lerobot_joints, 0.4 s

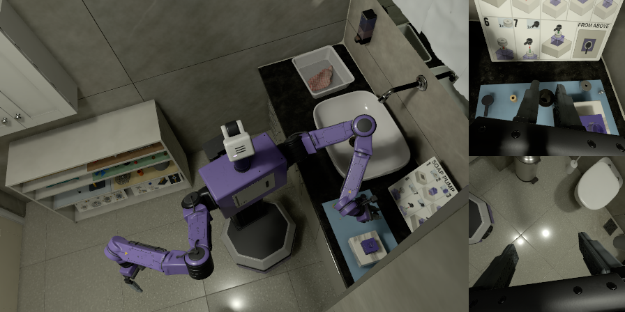R joints 116 9 -103 126 -142 125 135, 192 -570 321, 43 1 -90, 65 -70 30, 94. L joints 138 69 22 131 -99 -108 -19, 441 429 193, 34 66 -67, 89 -46 0, 25. Torso joints 800. Base. Camera 664 -180 1705, -48 12 -87, 48 86 -14
{"right_j1.pos": 116.3, "right_j2.pos": 8.8, "right_j3.pos": -102.6, "right_j4.pos": 125.6, "right_j5.pos": -141.9, "right_j6.pos": 124.8, "right_j7.pos": 135.4, "right_grip.pos": 100, "left_j1.pos": 138.5, "left_j2.pos": 68.7, "left_j3.pos": 21.8, "left_j4.pos": 131.1, "left_j5.pos": -99.0, "left_j6.pos": -108.5, "left_j7.pos": -19.2, "left_grip.pos": 27, "t1.pos": 800.0, "forward.pos": 0.0, "left.pos": 0.0, "turn_left.pos": 0.0}

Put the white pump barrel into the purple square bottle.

{"right_j1.pos": 116.4, "right_j2.pos": 8.8, "right_j3.pos": -102.6, "right_j4.pos": 125.6, "right_j5.pos": -142.1, "right_j6.pos": 124.9, "right_j7.pos": 135.4, "right_grip.pos": 100, "left_j1.pos": 139.1, "left_j2.pos": 68.8, "left_j3.pos": 27.8, "left_j4.pos": 131.6, "left_j5.pos": -107.8, "left_j6.pos": -94.9, "left_j7.pos": -41.7, "left_grip.pos": 0, "t1.pos": 799.5, "forward.pos": 0.0, "left.pos": 0.0, "turn_left.pos": 0.0}
